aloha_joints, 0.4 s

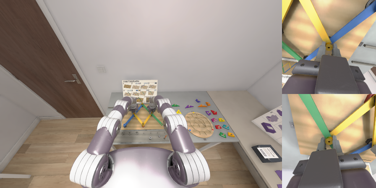R joints -7 85 14 42 0 39 165, 569 -125 58, 0 0 -100, -38 93 0, 26. L joints -14 90 6 42 0 41 -165, 569 65 57, 1 0 -100, -2 100 0, 24. Torso joints 882. Base. Camera 24 -2 965, 67 -1 -74, -2 -100 0
[-0.237, 1.579, 0.098, 0.736, 0.003, 0.721, -2.883, 0.26, -0.127, 1.484, 0.238, 0.725, -0.002, 0.689, 2.883, 0.27, 0.882, 0.000, 0.000, 0.000]

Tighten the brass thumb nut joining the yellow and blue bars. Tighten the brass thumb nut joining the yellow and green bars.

[-0.237, 1.579, 0.099, 0.733, 0.001, 0.721, -2.566, 0.38, -0.126, 1.479, 0.244, 0.730, 0.003, 0.678, 2.561, 0.38, 0.882, 0.000, 0.000, 0.000]
